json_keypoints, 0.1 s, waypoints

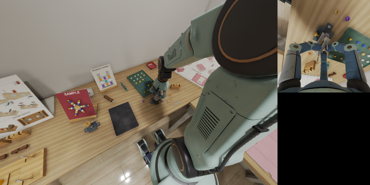R 296 -110 77, -1 0 -100, 100 2 -1, 12, tips 0 -16 133, 10 7 133, -13 7 133. Base. Head -28 55. Camera 44 176 605, 51 -27 -82, -47 -88 0
{"arm": {"points": [296.8, -109.0, 196.6, 280.0, -109.8, 76.7, 312.4, -109.2, 76.6], "thumb": [0.0, -15.8, 132.8], "index": [10.1, 6.6, 133.2], "middle": [-12.7, 7.4, 132.7]}, "base": [0.0, 0.0, 0.000], "head": [-0.488, 0.961]}

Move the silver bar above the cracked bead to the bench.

{"arm": {"points": [296.7, -108.5, 196.5, 282.1, -109.8, 76.6, 310.0, -109.2, 76.4], "thumb": [0.0, -13.8, 131.8], "index": [9.2, 5.0, 132.6], "middle": [-9.7, 5.4, 131.7]}, "base": [-0.3, -0.2, 0.000], "head": [-0.488, 0.958]}
